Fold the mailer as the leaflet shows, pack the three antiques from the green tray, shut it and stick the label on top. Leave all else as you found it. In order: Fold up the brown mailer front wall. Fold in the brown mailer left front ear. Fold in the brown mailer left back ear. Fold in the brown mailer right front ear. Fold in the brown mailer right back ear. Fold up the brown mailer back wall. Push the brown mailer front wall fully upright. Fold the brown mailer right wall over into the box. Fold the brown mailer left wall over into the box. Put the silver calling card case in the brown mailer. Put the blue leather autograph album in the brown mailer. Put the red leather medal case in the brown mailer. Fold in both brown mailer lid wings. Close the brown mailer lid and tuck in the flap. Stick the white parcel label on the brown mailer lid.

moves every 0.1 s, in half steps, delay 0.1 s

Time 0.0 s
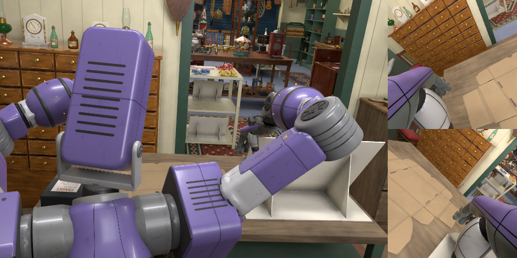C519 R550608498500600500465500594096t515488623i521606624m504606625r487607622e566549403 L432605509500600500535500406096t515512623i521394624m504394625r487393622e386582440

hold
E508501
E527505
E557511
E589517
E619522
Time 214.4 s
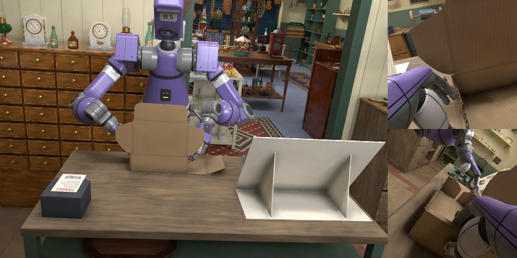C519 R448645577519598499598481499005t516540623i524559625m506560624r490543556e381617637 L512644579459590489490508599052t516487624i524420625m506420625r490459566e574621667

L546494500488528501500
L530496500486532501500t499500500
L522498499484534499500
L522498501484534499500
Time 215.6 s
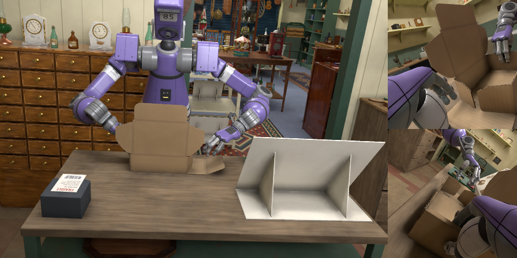C519 R448645577519598499598481499005t516540623i524559625m506560624r490543556e381617637 L529641580452587492558538572052t515487624i524420625m506420625r490459566e589603670

L520496501484536499500
L520498501484536499500
L520498499484534499500
L518498499486534499500
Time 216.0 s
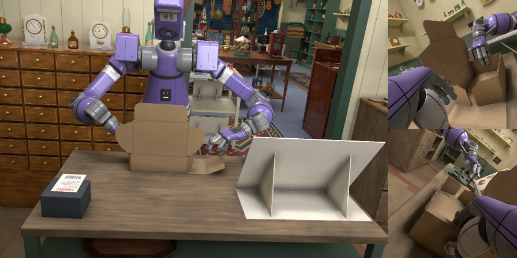C519 R448645577519598499598481499005t516540623i524559625m506560624r490543556e381617637 L533640581450587494574546550052t515487624i524420625m506420625r490459566e585607665

L520496499486536499500
L520498499486536497500
L520498499484534497500
L520500499486534499500
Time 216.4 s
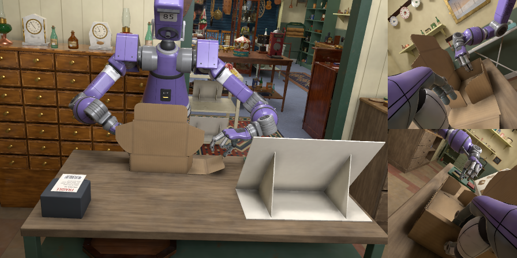C519 R448645577519598499598481499005t516540623i524559625m506560624r490543556e381617637 L537639581450587496584549523052t515487624i524420625m506420625r490459566e582608657

L514508499488532499500
L508522498488526499500
L498542500494516498500
L488554497498506498500
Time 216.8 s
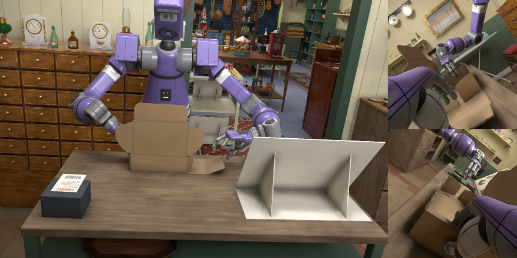C519 R448645577519598499598481499005t516540623i524559625m506560624r490543556e381617637 L539643582450586499586550503052t515487624i524420625m506420625r490459566e578609651

L490538497
L496516498
hold
hold
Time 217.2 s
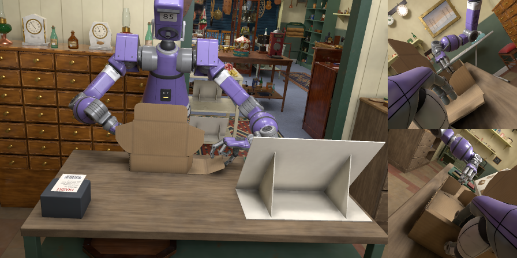C519 R448645577519598499598481499005t516540623i524559625m506560624r490543556e381617637 L538648581450587499587550503052t515487624i524420625m506420625r490459566e577611650

L479500489500500498500
L459496482500500494500e495500490
L453482484501500488500e502494492
L456470492501498482500e510488497
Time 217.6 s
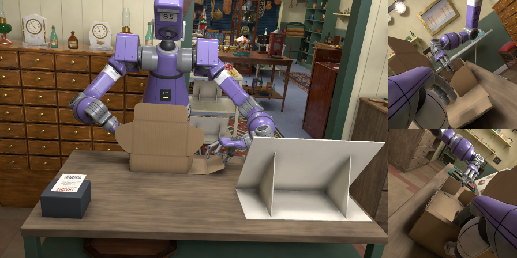C519 R448645577519598499598481499005t516540623i524559625m506560624r490543556e381617637 L531647579454589499589546503053t515487624i524420625m506420625r490459566e576611648

L458474496501500474500t500499500
L460488496502500470500
L462498496500500470500
L466504496500500468500t501498500
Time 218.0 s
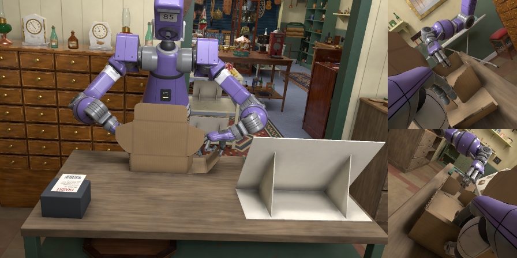C519 R448645577519598499598481499005t516540623i524559625m506560624r490543556e381617637 L524643579474597499597526503053t515488624i524420625m506420625r490459566e577608646

L468506498502500468500
L468506496502500468500
L470506496502500468500t500497500
L472510497502500468500i499500500
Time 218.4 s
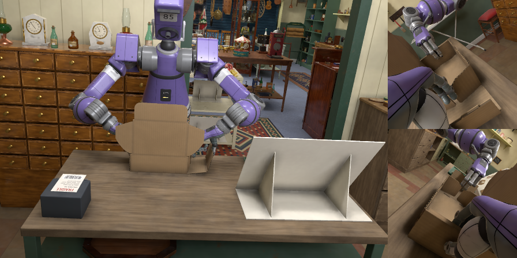C519 R448645577519598499598481499005t516540623i524559625m506560624r490543556e381617637 L518643579497600500600503503055t515489624i524420625m507419625r490459566e575606641

L480510497501500478500
L492502498t501494500
Lt500493500
L498502498502500500500
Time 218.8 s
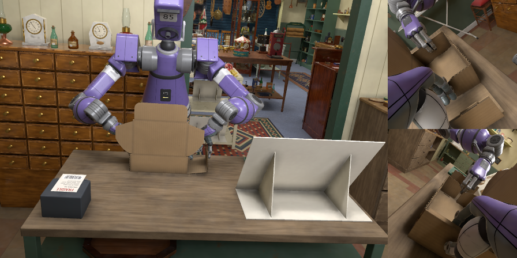C519 R448645577519598499598481499005t516540623i524559625m506560624r490543556e381617637 L517644578507600500600493503055t515490624i523420625m506420625r490459566e573605638

L498502498t500492500
hold
Lt500492500
hold
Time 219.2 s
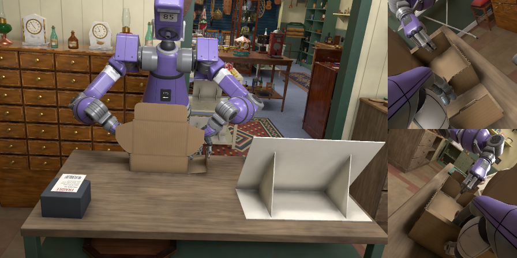C519 R448645577519598499598481499005t516540623i524559625m506560624r490543556e381617637 L517644578508600500600492503052t515487625i523420625m506420625r490459566e573605638

hold
hold
hold
L488490497
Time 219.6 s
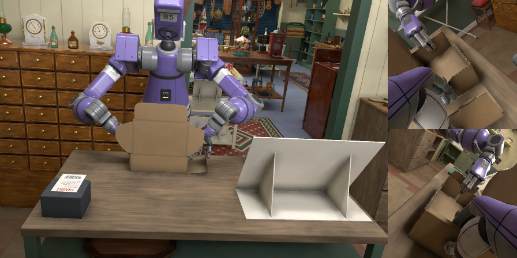C519 R448645577519598499598481499005t516540623i524559625m506560624r490543556e381617637 L517644578508600500600492503051t515486625i523420625m506420625r490459566e573605638

L478476497500498502500
L474468499500498506500t499494499
L472464499499500510500m500499500
L470464496501500514500
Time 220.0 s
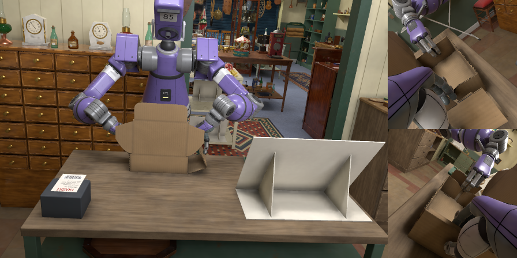C519 R448645577519598499598481499005t516540623i524559625m506560624r490543556e381617637 L512638578504600500600496504051t515486624i523420625m506420625r490459566e572604636

L466464496501500518500t500495499
L462464496501500522500r500501500
L460468496499500524500
L456474496499500524500
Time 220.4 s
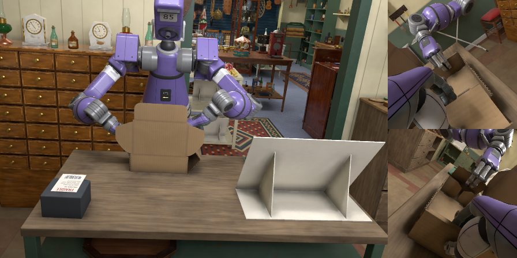C519 R448645577519598499598481499005t516540623i524559625m506560624r490543556e381617637 L504630578490599500599510504049t515484624i523420625m506419625r490460566e570605634

L456480496499500522500t500498500
L472488497499500514500t500499500
Lt501500501
hold
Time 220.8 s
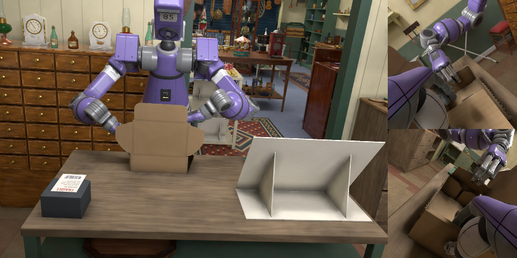C519 R448645577519598499598481499005t516540623i524559625m506560624r490543556e381617637 L497627578480598499598520504049t515484624i523420625m506419625r490460566e568607634

L500502498t501501501
hold
hold
Lt501501500
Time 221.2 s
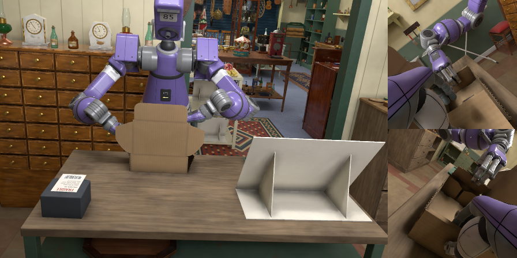C519 R448645577519598499598481499005t516540623i524559625m506560624r490543556e381617637 L497627578480598499598520504051t515486625i523420625m506419625r490460566e568607634

hold
L514484501502500508500t500495499i500505500m500505500
L544450508501500524500
L576442510498498532500t500500499m500505500
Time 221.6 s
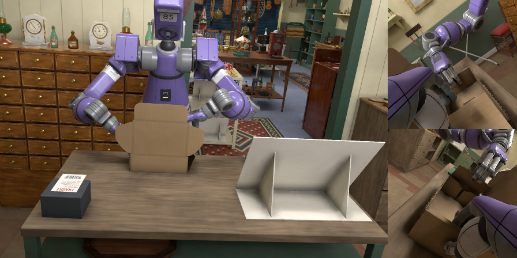C519 R448645577519598499598481499005t516540623i524559625m506560624r490543556e381617637 L501622579472596499596528504045t515483624i523423625m506423625r490460566e571607637

L598464509498496530500t500498500i500501500m501500500e551488557
L608492506499496526500t501492499i500503499m500503499r500499498
L610512504499498522500t501490499i500504499m500503499r500500497
L606530503501498520500t501490499i500505499m499505499r500500497
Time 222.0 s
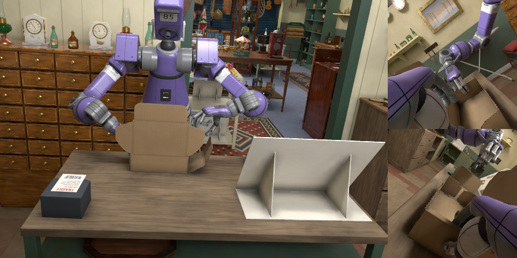C519 R448645577519598499598481499005t516540623i524559625m506560624r490543556e381617637 L522618581454589497588546506036t516477623i523427625m506426624r490460565e580605649

L598546503501496518500t499503501i500499501m500500501r500500502
L576544502499498512500t499506501
L536524500
L508508498m500499500
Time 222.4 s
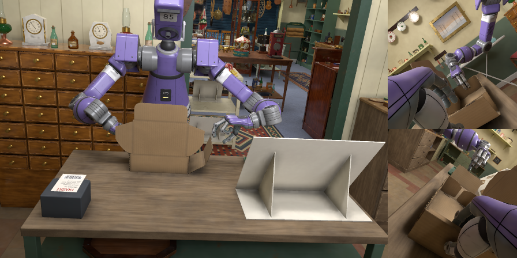C519 R448645577519598499598481499005t516540623i524559625m506560624r490543556e381617637 L537625581445584495583555507039t515480624i523426626m506426625r490460566e581607653

hold
hold
hold
L496538498
L488570497
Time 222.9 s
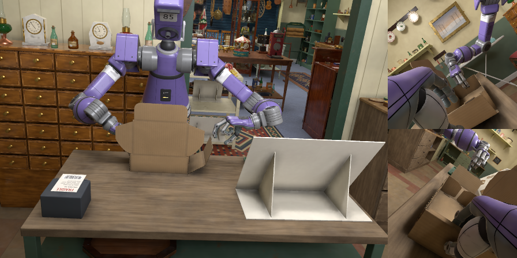C519 R448645577519598499598481499005t516540623i524559625m506560624r490543556e381617637 L537625581446584495584554506040t515481624i523426626m506426625r490460566e581607653

L468558498
L448520499e490514503
L436494499e494508500
L436482499500502500500e492506494
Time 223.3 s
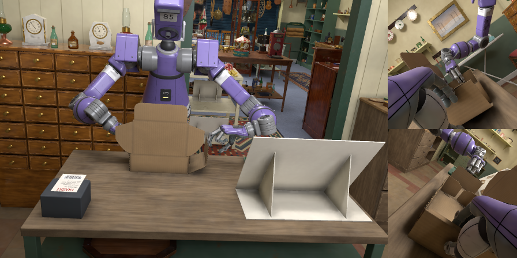C519 R448645577519598499598481499005t516540623i524559625m506560624r490543556e381617637 L529634581446584496584554507040t515481624i523426626m506426625r490460566e578611653

L432480497
L436484495
L460492496i501499500
L486496497
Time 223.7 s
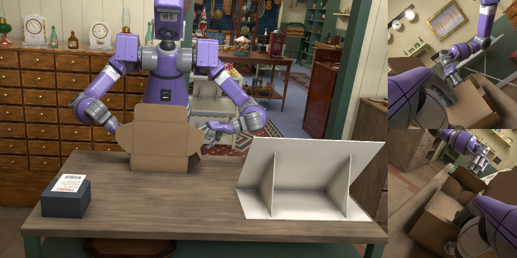C519 R448645577519598499598481499005t516540623i524559625m506560624r490543556e381617637 L516630581446584496584554506040t515481624i523426626m506426625r490460566e576613651

L498500498
hold
hold
L476508497502500498500
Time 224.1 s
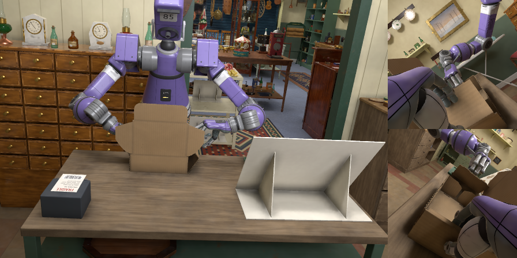C519 R448645577519598499598481499005t516540623i524559625m506560624r490543556e381617637 L515630581446584496584554506040t515481624i524426625m506426625r490460566e575613651

L452514496502502496500
L448520491501502490500
L454526490501500484500
L465528488501500478500
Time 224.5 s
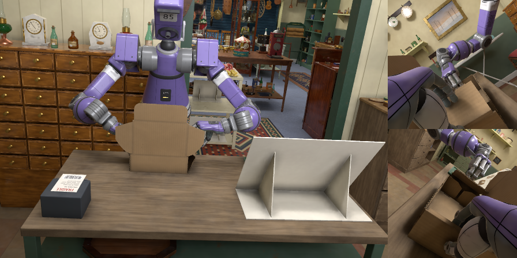C519 R448645577519598499598481499005t516540623i524559625m506560624r490543556e381617637 L507633580450587497586550506040t515481624i524425626m506426625r490460566e572615648

L471528488501500474500
L476522491502500470500
L482514495502500470500
L490506495501498480500
